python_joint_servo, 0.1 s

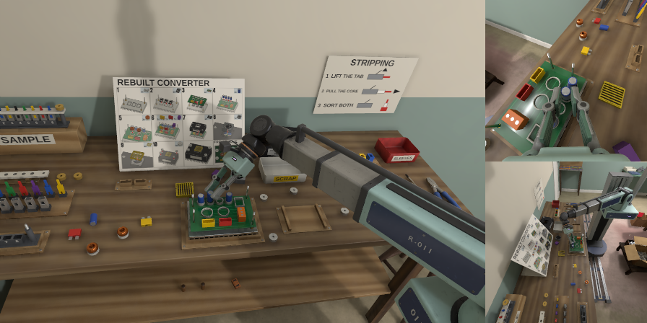R joints 62 83 106 99 50 -87 84, 514 -493 85, 66 39 -64, 50 -87 0, 16. Torso joints 660. Base. Camera 595 152 753, -18 -74 -64, -98 16 9
arm.servo_j([1.076, 1.452, 0.106, 0.099, 0.876, -1.519, 1.461])
arm.gripper.move(0.016)
torso.move(0.660)
base.move(0.000, 0.000, 0.000)

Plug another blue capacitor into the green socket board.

arm.servo_j([1.076, 1.443, 0.106, 0.099, 0.875, -1.513, 1.455])
arm.gripper.move(0.000)
